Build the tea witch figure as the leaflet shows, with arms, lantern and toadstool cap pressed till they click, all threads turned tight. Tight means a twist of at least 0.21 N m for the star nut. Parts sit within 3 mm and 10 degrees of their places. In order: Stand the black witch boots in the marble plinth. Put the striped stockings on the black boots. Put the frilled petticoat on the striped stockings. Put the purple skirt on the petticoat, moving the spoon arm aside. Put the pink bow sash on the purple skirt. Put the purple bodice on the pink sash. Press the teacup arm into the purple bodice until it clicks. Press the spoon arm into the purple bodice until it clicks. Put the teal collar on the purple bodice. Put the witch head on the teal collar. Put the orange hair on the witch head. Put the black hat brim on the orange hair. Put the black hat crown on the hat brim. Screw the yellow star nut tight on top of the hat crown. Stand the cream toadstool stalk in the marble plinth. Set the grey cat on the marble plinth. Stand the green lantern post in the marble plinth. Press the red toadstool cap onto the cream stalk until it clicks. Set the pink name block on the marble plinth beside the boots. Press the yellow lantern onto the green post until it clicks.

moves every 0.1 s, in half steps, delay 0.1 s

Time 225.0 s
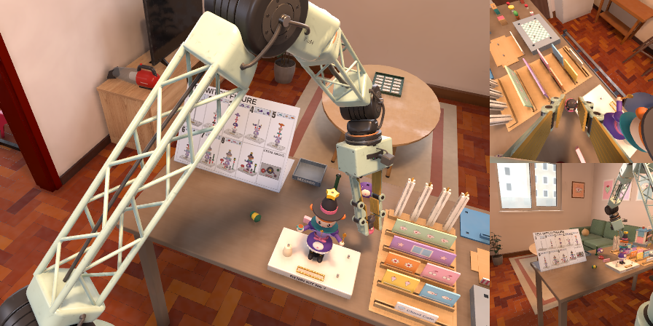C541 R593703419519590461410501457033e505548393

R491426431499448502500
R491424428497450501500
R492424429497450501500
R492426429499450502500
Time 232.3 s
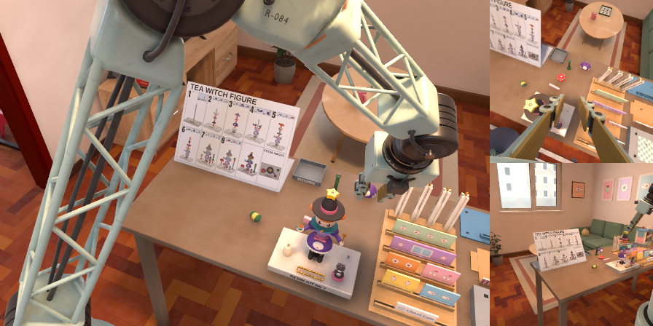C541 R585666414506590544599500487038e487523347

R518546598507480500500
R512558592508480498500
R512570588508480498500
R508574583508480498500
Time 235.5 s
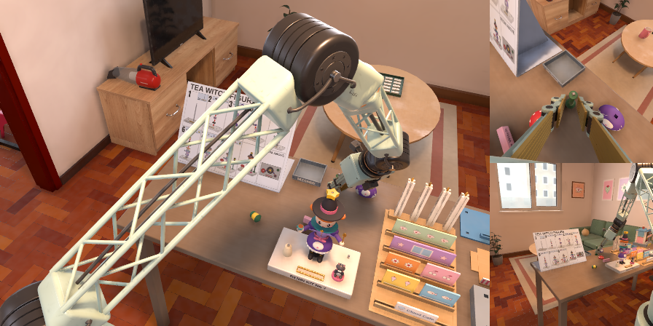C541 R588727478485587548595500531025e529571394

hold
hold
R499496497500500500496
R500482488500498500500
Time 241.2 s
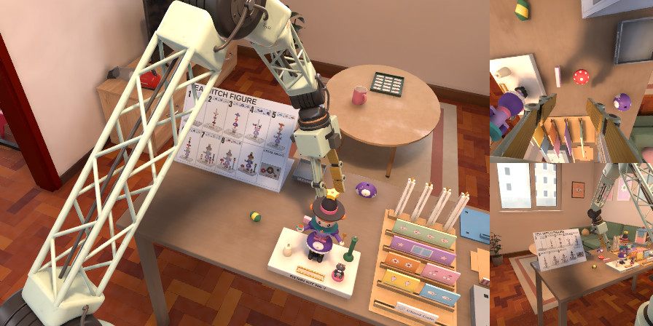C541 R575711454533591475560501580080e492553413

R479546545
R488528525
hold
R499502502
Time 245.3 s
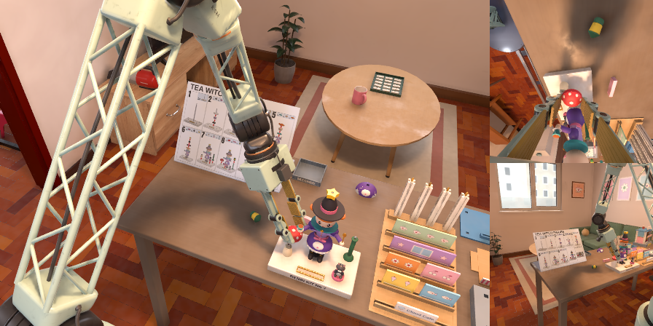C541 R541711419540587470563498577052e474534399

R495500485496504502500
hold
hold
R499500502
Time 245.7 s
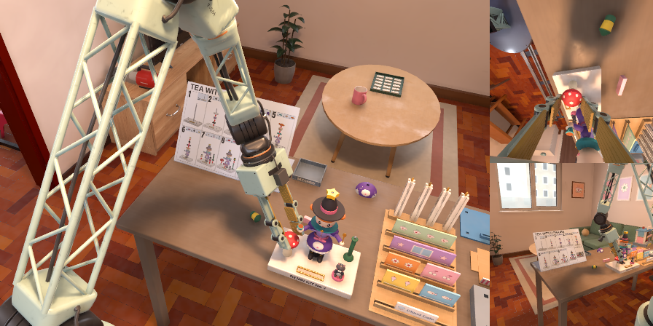C541 R538711414538586468565500576052e473533397

hold
hold
hold
hold
R499510502
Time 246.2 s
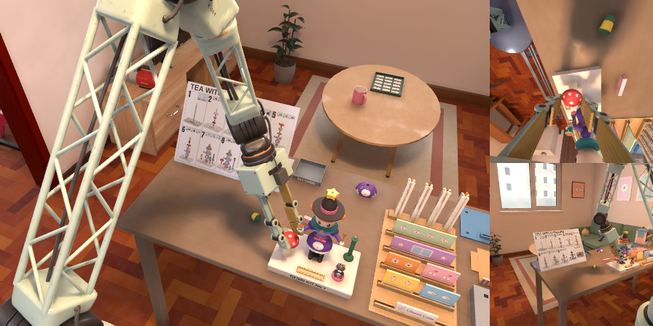C541 R538711414538586467565500576052e473533397

R499520502
R500522500
R501514498
R500512500
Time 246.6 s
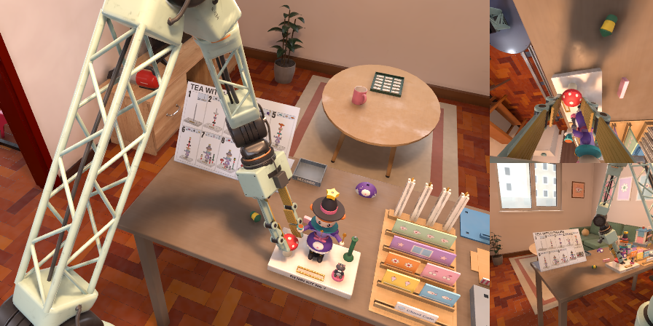C541 R538714415538586467565500576052e475535400

R500512500
R500508500
hold
R500502500
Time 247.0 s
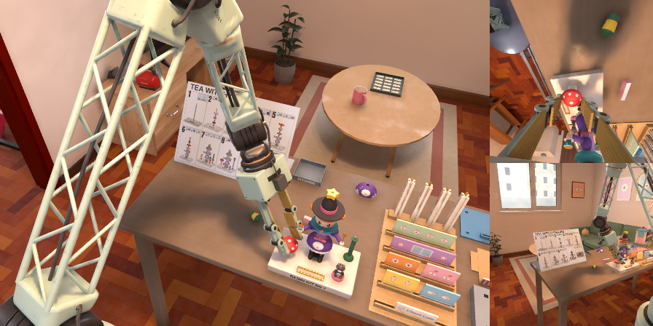C541 R538716414538586467565500576052e476537401

hold
R500502500500500500490
hold
R500504500
R500506500
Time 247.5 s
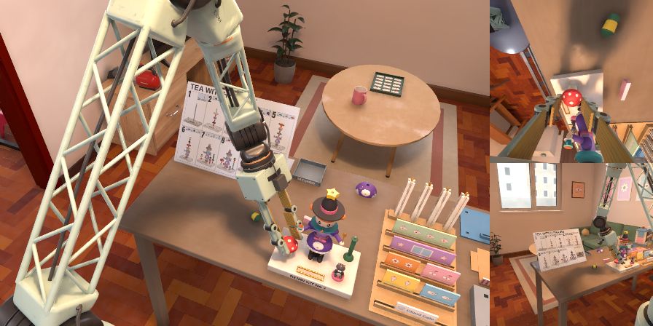C541 R538716414538586467565500576052e476537401

R500510500
R500512500
R500512500
R502512501
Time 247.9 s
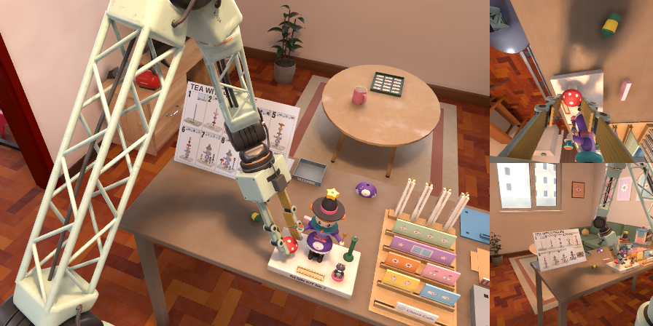C541 R538716414539586467565500576052e476537402

hold
R502508501
R500502500
R500494500
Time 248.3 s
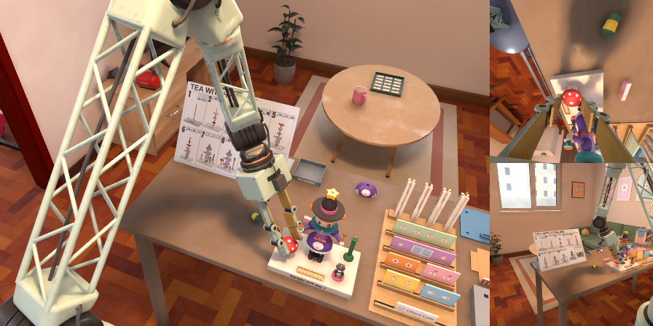C541 R538716414538586466565501576052e476537402

R500488500502500501500
hold
hold
hold
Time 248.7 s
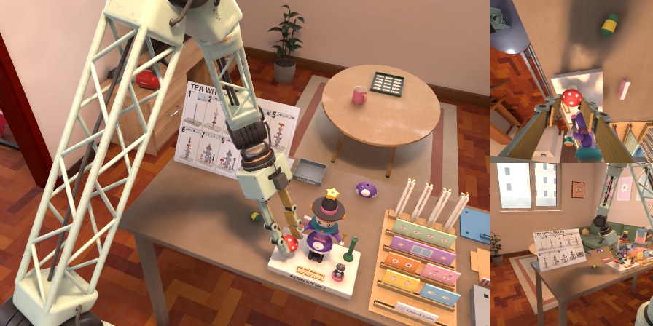C541 R538715414538586467565500576052e475536400

R499504502
R499510502500500500518
hold
hold
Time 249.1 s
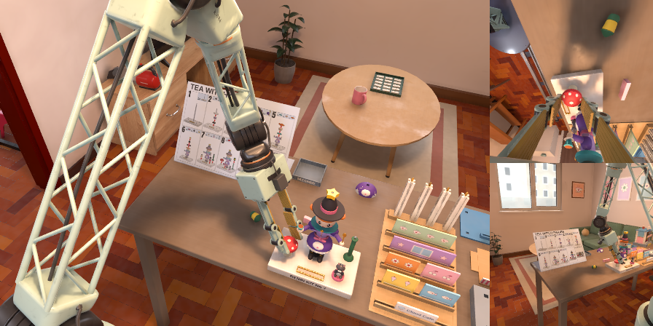C541 R538716414538586467565501576052e476537401

R500500500
hold
hold
R501498503500502500500
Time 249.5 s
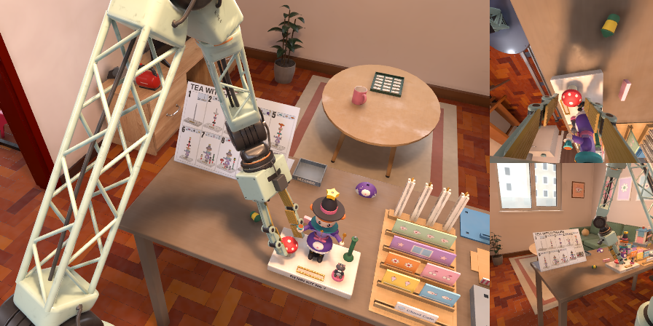C541 R538716415538586467565500576070e476537401

R497486517502512501500
R494476534503526502526
R499472550504540505500
R506476559506548506500
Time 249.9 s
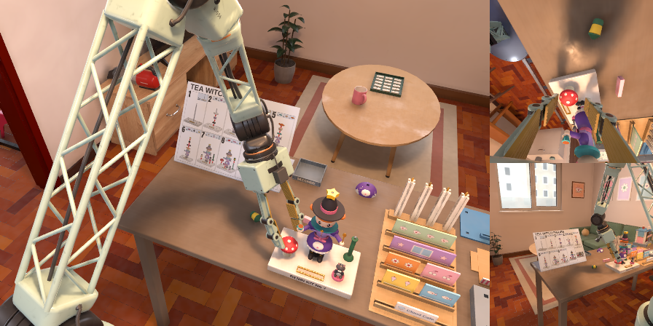C541 R538712419533587464575499566070e475536402

R517486558508552507500
R526496554509552505500
R538510550509552505500
R543516545510552503500
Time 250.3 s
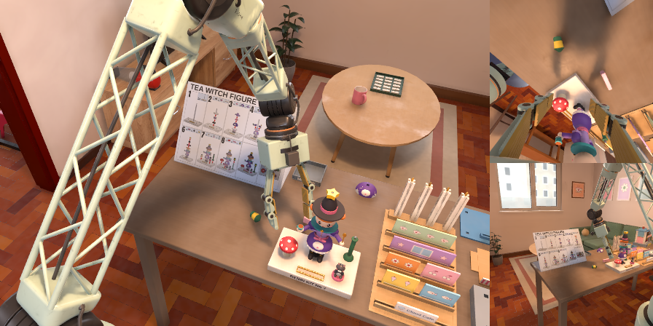C541 R542710432514590459594500533096e481542406

R551524541511554502500
R553528540512552500500
R556528539510552499500
R556528539511552497500
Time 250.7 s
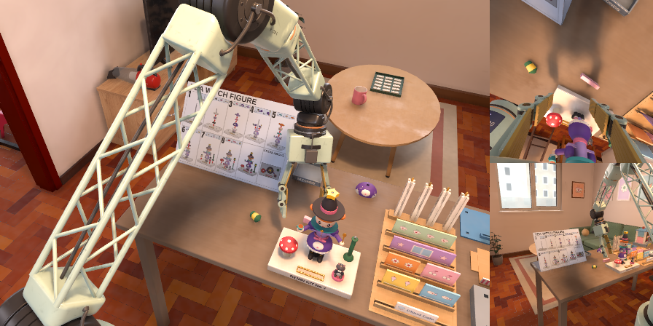C541 R552715441497593463600500494096e495552409

R556530539511550497500
R551528536511546497500
R541524528509536496500
R527514518507524495500
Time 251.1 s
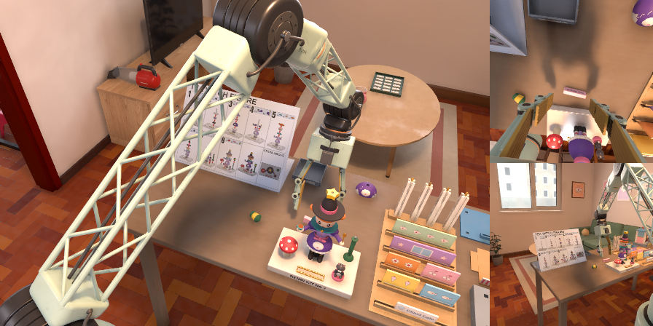C541 R564721449486595471591500458096e509563411

R513506510505512496500
R505502503
hold
hold
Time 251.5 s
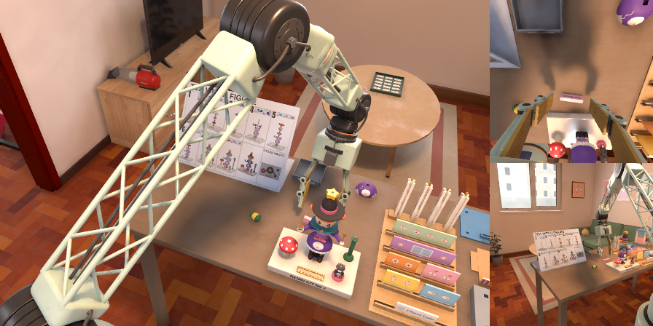C541 R566722450485595474587500451096e512566411

hold
hold
R497518494
R494536490
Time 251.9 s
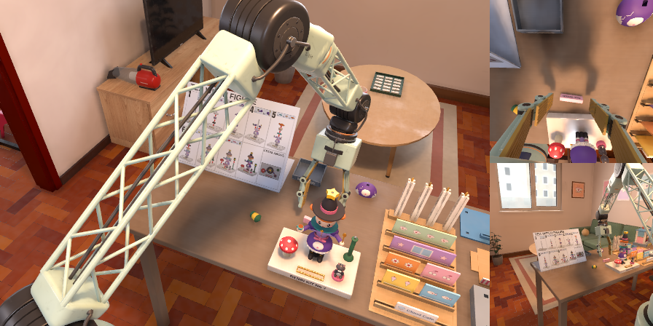C541 R566722450486596474587500451096e511565411

R494542490
R496530491
R497516494
hold
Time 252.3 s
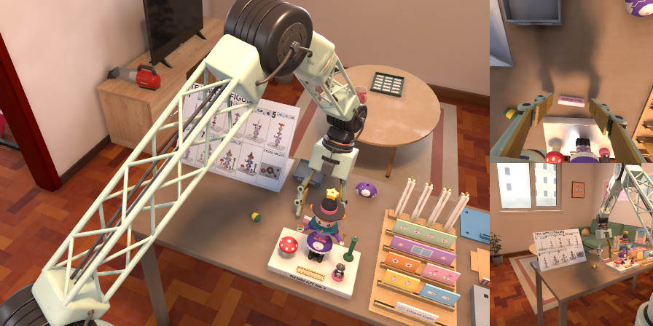C541 R565730448486595474587500451096e513568412

hold
hold
R500502500500500500468
hold
R500500500
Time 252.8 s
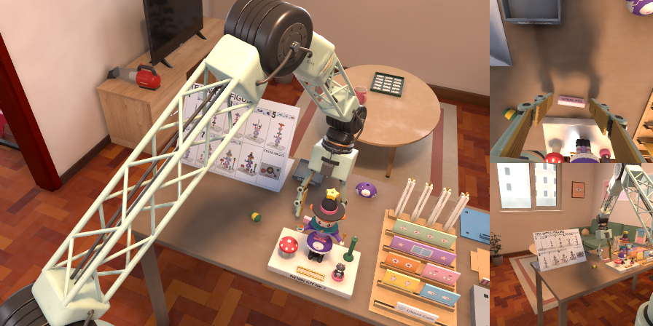C541 R565730448486596474587500451096e513568412

hold
hold
hold
hold
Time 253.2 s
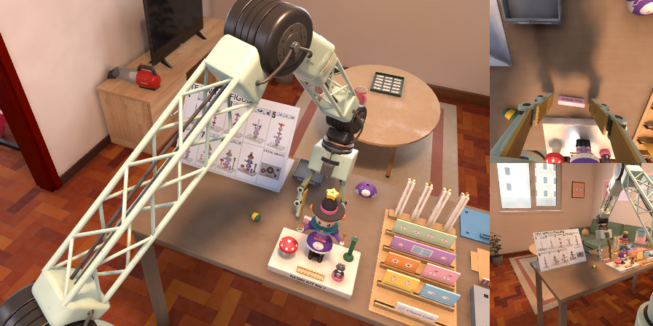C541 R565730448486596474587500451091e513568412

hold
hold
hold
R499498502500500500494
R483486509
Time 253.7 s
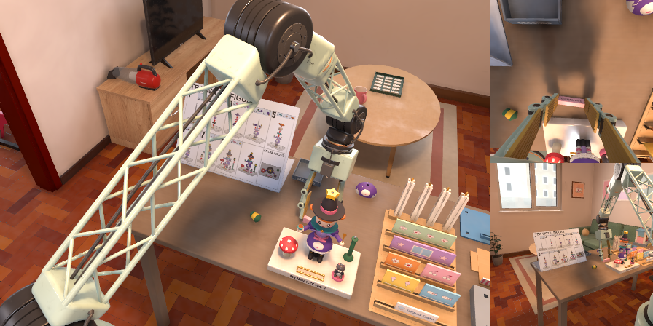C541 R565730448486596474587500451069e513568412

R462472515500502500500
R433466520500506500500
R416466518500512500500
R417458501499530502500
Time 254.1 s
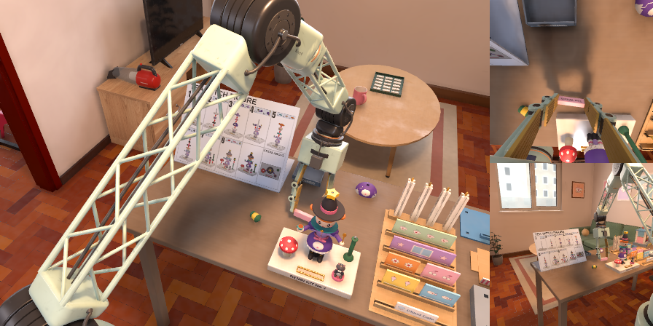C541 R554724451486596475586499449069e507563412

R428446477500546504500
R445442459500554507500
R457442455499554509500
R465444452497554510500
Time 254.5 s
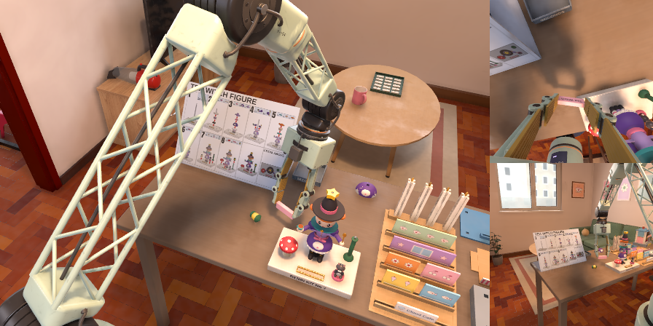C541 R540713446479596481564499423069e498551405

R466444451498554508500
R466446451499554506500
R466444451499554506500
R467444449499554506500
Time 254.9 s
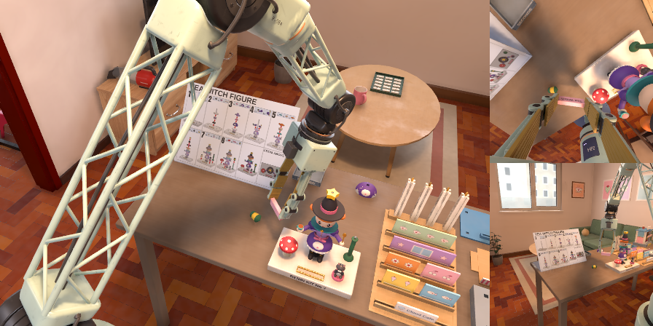C541 R532701436471595491529500404069e494540390

R467444449499554506500
R468446452499554506500
R468446452499554506500
R469446450499552506500
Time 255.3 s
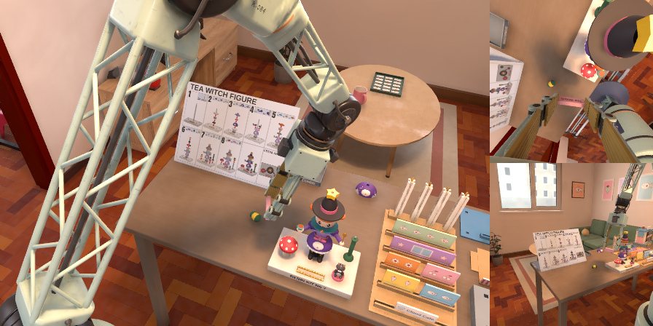C541 R526691426468595503493501400069e485528374

R472448449499552506500
R478458453500552504500
R486468455500552504500
R497482457500552504500
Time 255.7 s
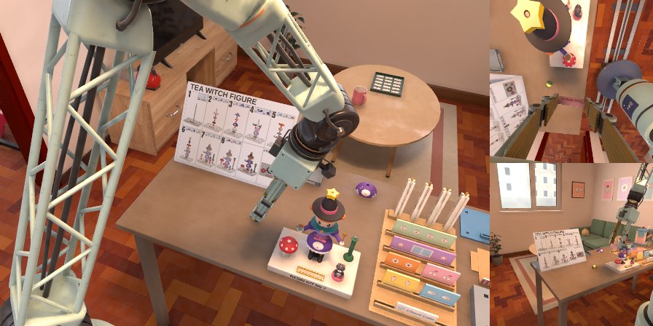C541 R520681416470594517454501411069e473519358

R505492459500552504500
R516504463501552503500
R525512464500552500500
R534526464500552500500
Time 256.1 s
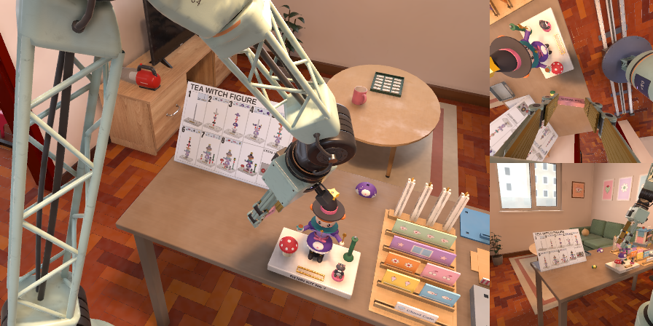C541 R521679406477592531420500440069e467515347

R540534466500552500500
R550544469498552499500
R555550469498554499500
R556554470499554497500
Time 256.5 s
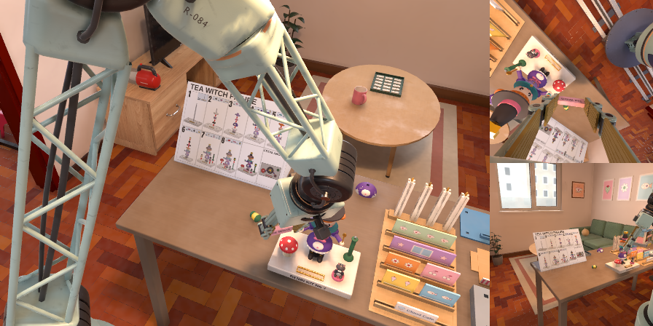C541 R531687399489592538403498476069e471516343

R555554472500552496500
R556558475499552495500
R554564478498550496500
R545566486498540496500
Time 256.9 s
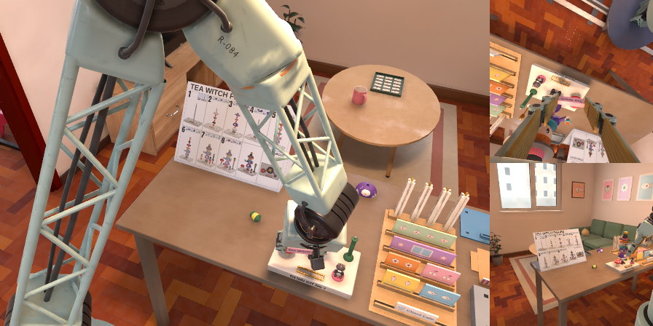C541 R543700393504591540401498515069e481519343

R539564497499530495500
R531560502500524496500
R522552506499516497500
R513540510499508497500
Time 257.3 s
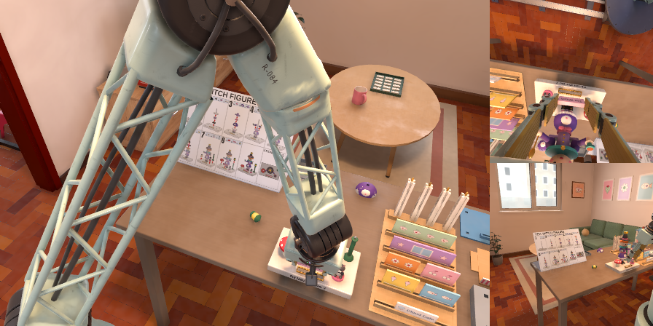C541 R551714392514591539407499536069e495526346

R506520510
hold
R499498502
hold
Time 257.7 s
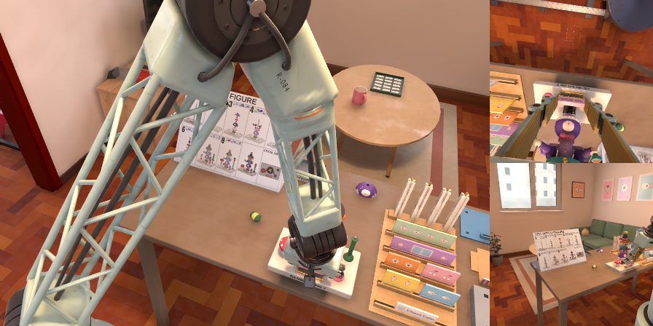C541 R552717393516591538408500538069e500530349

R502502501
R503506502499500497500
R502514504499500495500
R501518503
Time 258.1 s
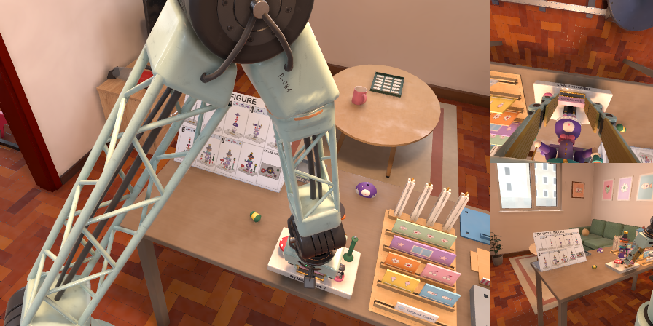C541 R553719394517591538408501538069e500530350

R500516500
R501512498498500499500
R500506500
R498502499
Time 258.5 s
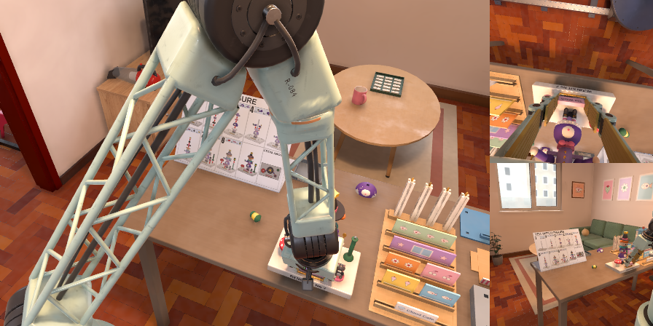C541 R553722394518591537408503538069e503532352

R497502498
R495504497
R495504497
R497506498501500503500
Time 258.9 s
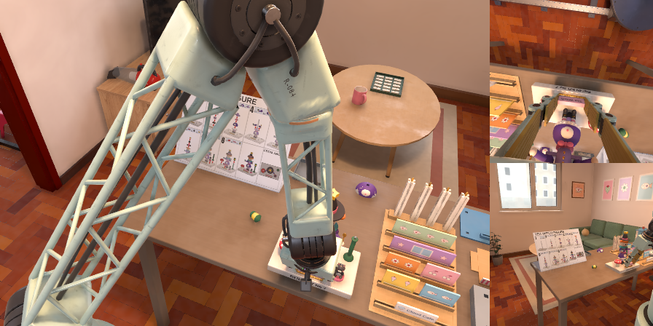C541 R552722393518591537408503538069e503532352

R500508500501500505500
R503508499
R503506499501500503500
hold
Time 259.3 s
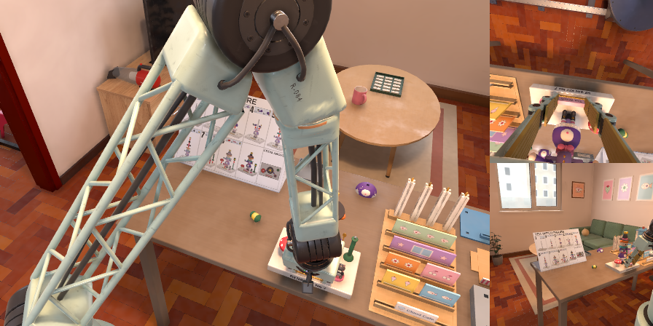C541 R552723393515591538408500538069e505533351

hold
hold
R502502501497500501517
hold
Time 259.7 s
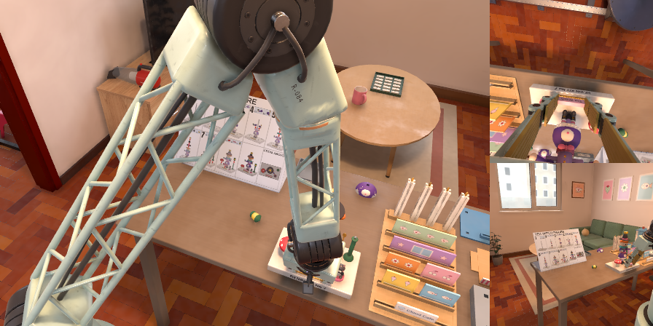C541 R552723393516591538408500538069e505533351

hold
R500502500
hold
hold
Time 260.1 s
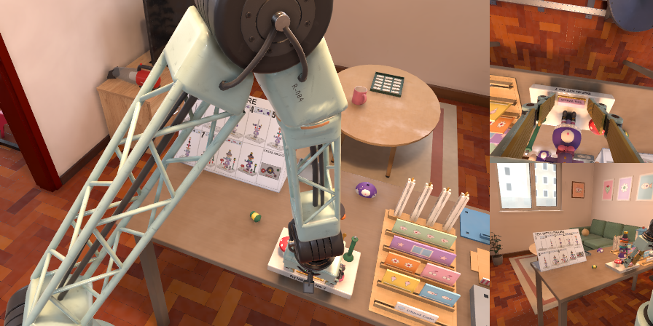C541 R552724393515592537408500538086e505533351

R495488501501498498500
R484466504500494500500
R463444509500488500469
R440436516500478500500
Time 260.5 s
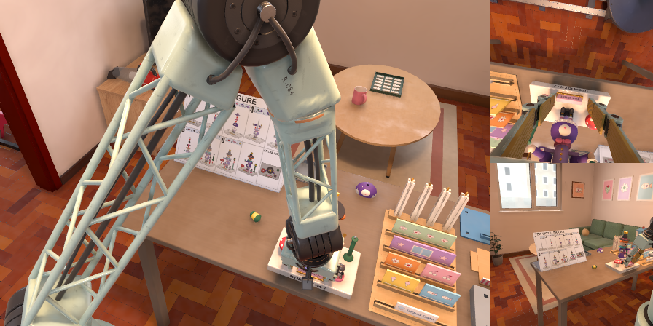C541 R550718394515591538406500535086e502531351

R422436520499472502500
R413442524499468502500
R408452528501464503500
R407460534500460504500
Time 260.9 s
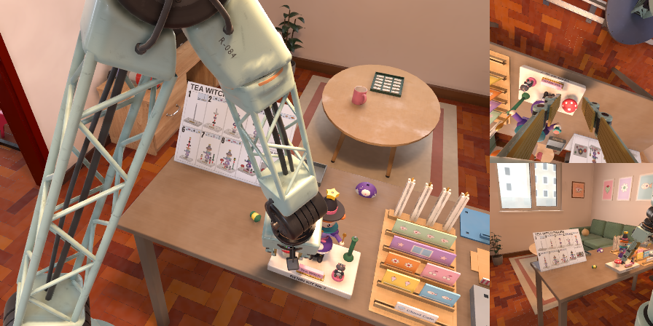C541 R535706398509592539402502518057e483521348

R416472551500456504500
R429490572498450503500
R454514589500450504500
R482534596500454504500
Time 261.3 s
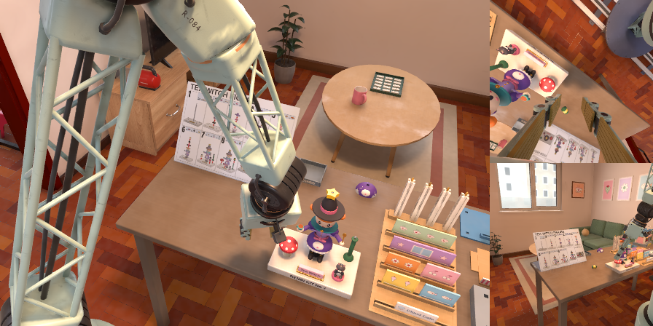C541 R516701411495593537402502482055e472517352

R504548594501458505500
R515554594502464504500
R523556589503468502500
R525556586504470500500
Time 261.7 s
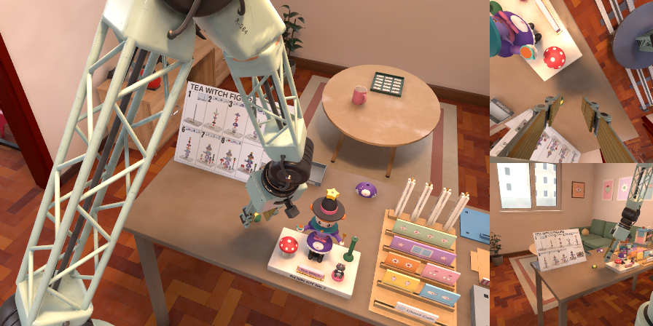C541 R517711431483593532411499454055e484526369

R523548573504476500500
R515534555504484500500
R509518533505490499500
R503508515
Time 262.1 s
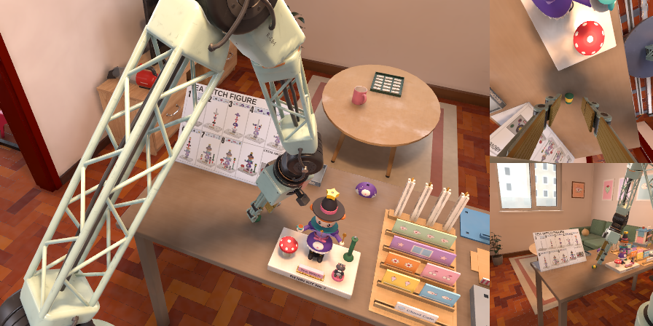C541 R521719444477593528419498441055e495538384

hold
R502500501
hold
hold
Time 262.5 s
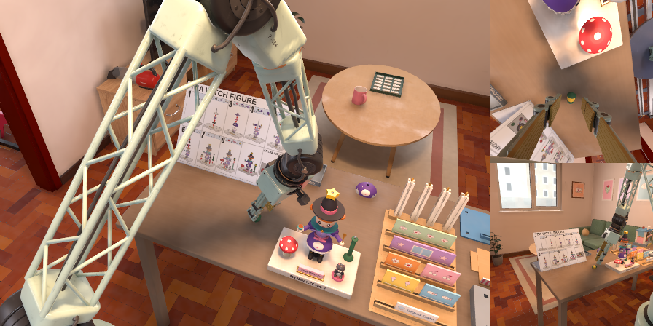C541 R521721446477593530420500439055e496539385

R494518506
R491536511
R489544515
R490538513
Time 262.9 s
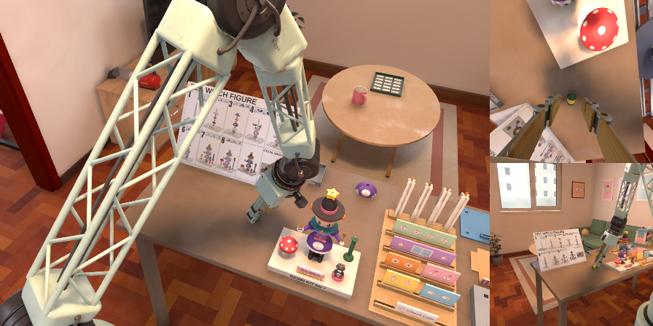C541 R520726447477593530420500439055e498541388

R492532509
R494526506
R496512502
R499504502
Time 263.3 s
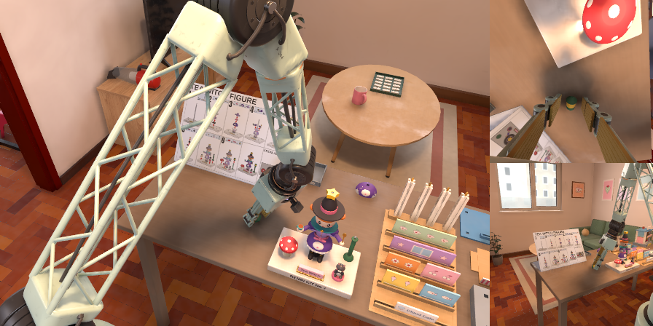C541 R518732449477593530420500439055e501546393

hold
hold
R500500500498500499467
hold
R500500500500500500500
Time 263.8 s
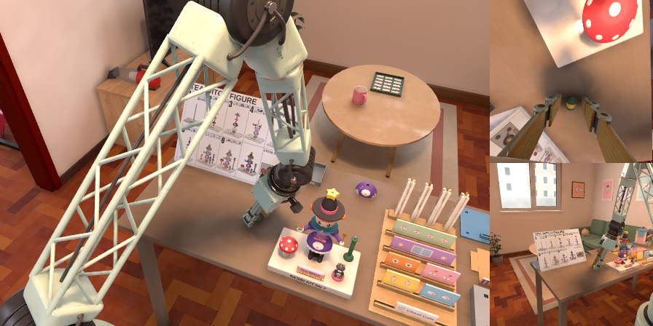C541 R518732449477593530420500439055e501546393

hold
hold
hold
R502496501
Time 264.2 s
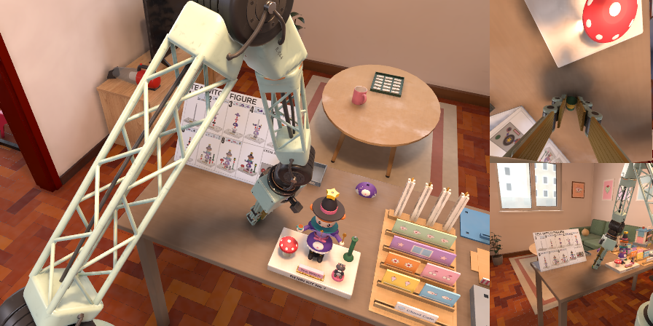C541 R518732449477593530420500439027e501546393

R509474501497492498500
R519452499494482494500
R529442498491468492500
R541448501488458489500
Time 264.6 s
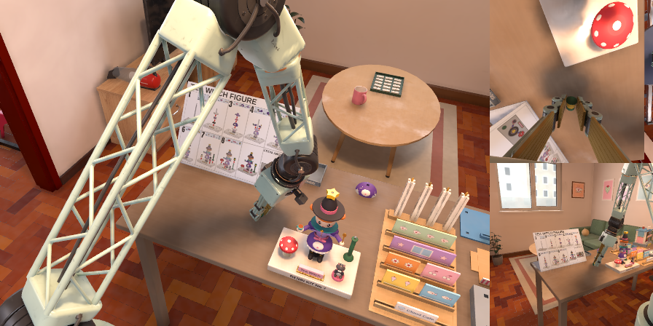C541 R520727449477594527424501435027e498543391

R548456500486452485500
R551462499485450482500
R554466499487448479500
R554468499490448478500
